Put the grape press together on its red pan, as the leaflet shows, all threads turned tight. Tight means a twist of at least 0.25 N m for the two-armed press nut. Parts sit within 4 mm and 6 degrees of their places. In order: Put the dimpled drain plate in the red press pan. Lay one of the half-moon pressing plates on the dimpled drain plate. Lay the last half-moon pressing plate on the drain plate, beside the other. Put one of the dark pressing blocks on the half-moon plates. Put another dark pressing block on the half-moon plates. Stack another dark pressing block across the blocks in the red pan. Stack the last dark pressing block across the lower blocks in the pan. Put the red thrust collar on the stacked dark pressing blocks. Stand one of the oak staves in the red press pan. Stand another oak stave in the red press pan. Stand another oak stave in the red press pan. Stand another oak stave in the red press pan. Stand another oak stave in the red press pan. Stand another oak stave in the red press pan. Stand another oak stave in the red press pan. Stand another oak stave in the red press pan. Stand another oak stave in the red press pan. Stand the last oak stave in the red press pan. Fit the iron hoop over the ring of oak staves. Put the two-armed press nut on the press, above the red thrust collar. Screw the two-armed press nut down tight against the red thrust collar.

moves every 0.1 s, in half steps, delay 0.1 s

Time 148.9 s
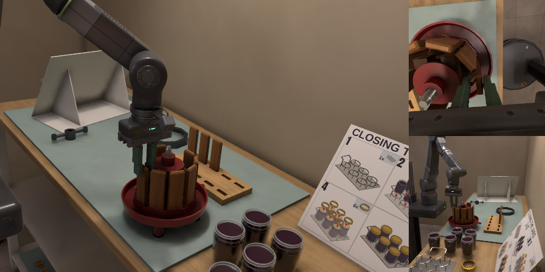C524 R478611441500600499424500435022e410490448

R498478501
R498458501
R498438501
R500416504
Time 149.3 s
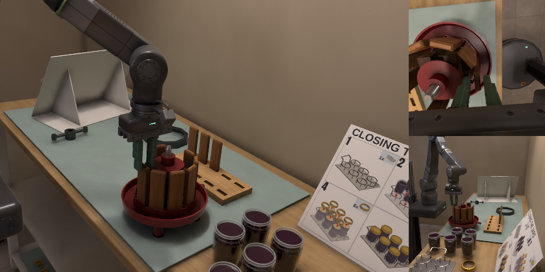C524 R478607441500600499424500435022e407489447

R506410513500500500506
R524438540
R545476568
R555506583
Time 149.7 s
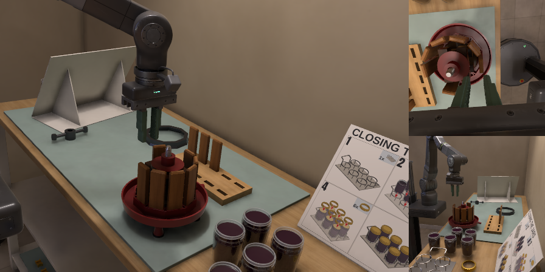C524 R480590445501600499424500435023e400487447

R556522585
R554528585
R554528585
R554528584
